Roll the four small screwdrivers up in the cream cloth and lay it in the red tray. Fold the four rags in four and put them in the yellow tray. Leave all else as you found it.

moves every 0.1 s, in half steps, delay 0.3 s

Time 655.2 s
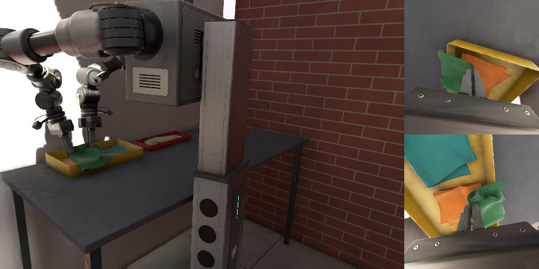C514 R384591535510597478575478437006e419494584 L370591518529596503425521563005e363496464

R476526519498500499500 L475526520
R475524520 L473526522498500499500
R473522522 L473524522
R478516516500500500500 L480516517500500500500
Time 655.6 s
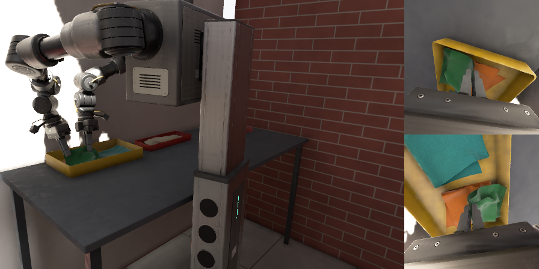C514 R380595539512596476575476438006e419497581 L365595521532595500426525562005e367499472

R488512511 L488510511
R495506503 L493506505
hold
hold
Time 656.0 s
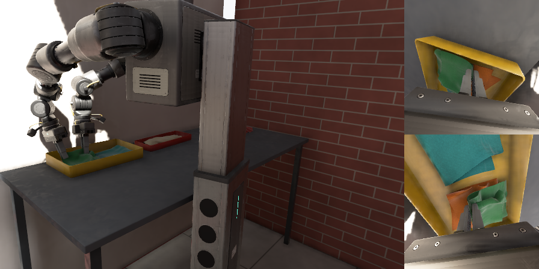C514 R374600543513596475574474438006e417501576 L360600526533594500426526562005e376505485

hold
hold
hold
R499502502501500498507 L500500500500500500508
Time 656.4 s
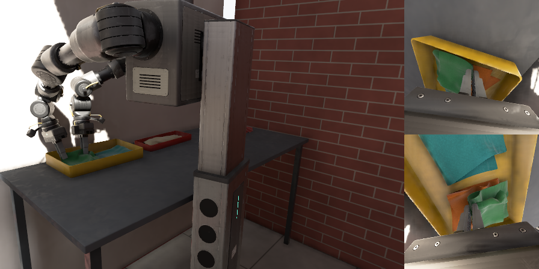C514 R374600543512596475574475438006e417501575 L360600526533595500426526562005e377505485

L499500502502500501500
R497500503502500501513 L495500503503500503514
R489496509508500509500 L488496508508500509500
R479488519513500516500 L478490516513500516500
R473478522517500520500 L473478522517500520500
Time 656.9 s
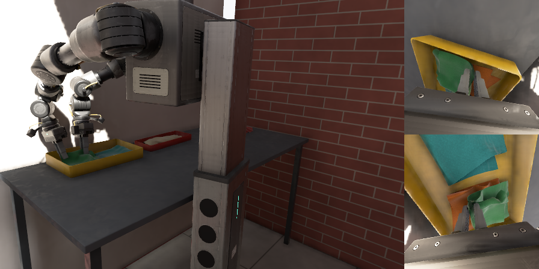C514 R374600544513596476574474438018e417501575 L360600527532595500426525562018e377505485

R473470522517500520500 L473470522517500520500
R483460514514500517500 L481460516514500517500e462460452
R495458506509500511500 L492456506511500512500
R507458498505500507500e504454520 L505456497505500507500
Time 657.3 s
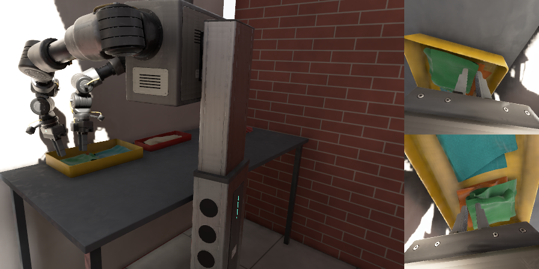C514 R370597547502599485576488436019e417498578 L355597530522597509424511564019e371502478

R517460493505500504503e506458518 L513460488502500504503
R526464491 L518464479499500504500
R529468488 L521468476
R532470488501500498500 L522470474497500503500
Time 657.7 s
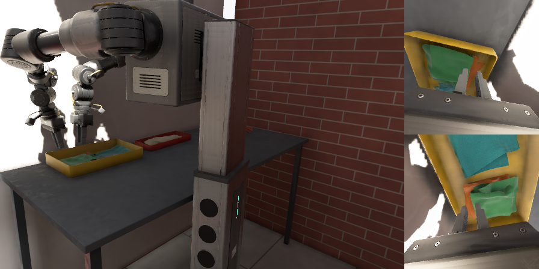C514 R369588548495599491577498436019e418490582 L354588531514598515423501564019e364494469

R535470488 L522470474
R536472486501500498500 L523472473497500503500
R537472487501500498503 L523472470496500502503
R537472484 L526472473496500502500
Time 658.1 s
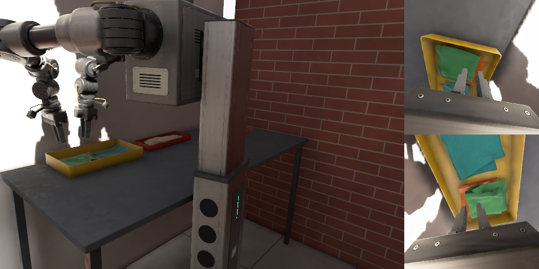C514 R375581546495600493577499436022e419484586 L358581526511598514423500564022e361489462

R536474486501500498500 L525472471496500502500
R535474488 L523474473496500502500
R535472488501500498503 L523472473496500502503
R537472487e505472504 L525474474496500502500
